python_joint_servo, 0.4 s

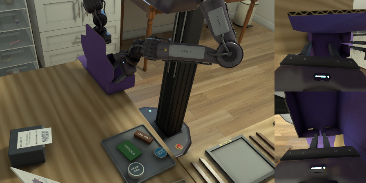R joints 74 38 -112 112 -64 -25 67, 338 -130 872, 3 0 -100, 100 8 3, 16. L joints -6 50 -37 124 -35 -40 95, 349 87 894, 36 -42 -83, -9 -90 42, 60. Torso joints 843. Base. Camera 788 1008 1623, -41 -66 -63, -88 48 7
right.servo_j([1.298, 0.658, -1.952, 1.962, -1.125, -0.428, 1.172])
right.gripper.move(0.016)
left.servo_j([-0.099, 0.870, -0.648, 2.158, -0.603, -0.700, 1.660])
left.gripper.move(0.060)
torso.move(0.843)
base.move(0.000, 0.000, 0.000)

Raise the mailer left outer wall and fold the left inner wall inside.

right.servo_j([1.302, 0.650, -1.984, 1.946, -1.087, -0.433, 1.159])
right.gripper.move(0.017)
left.servo_j([-0.037, 0.774, -0.859, 2.116, -0.284, -1.010, 1.425])
